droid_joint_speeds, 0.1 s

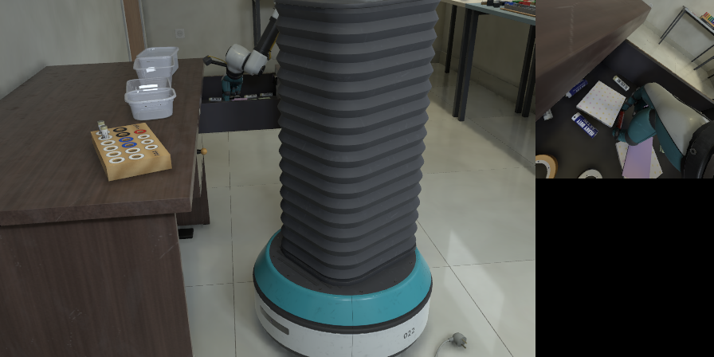R joints -42 37 73 -5 -47 148, 13 -614 596, 15 -8 -99, -47 -88 0, 26, tips 15 16 124, 15 70 125, 6 43 67, -9 40 59, -21 40 54. Torso joints 343. Base. Camera 977 961 1141, -53 -73 -42, -80 60 -3

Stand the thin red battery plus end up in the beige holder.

[-0.35, 0.24, 0.46, 0.16, -0.20, -0.08, 0.89, 0.000, 0.000, 0.000, 0.000, 0.000, 0.000, 0.000, 0.000, 0.000, 0.000, 0.000, 0.000, 0.000, 0.000, 0.000, 0.001, 0.000, 0.000, 0.00]
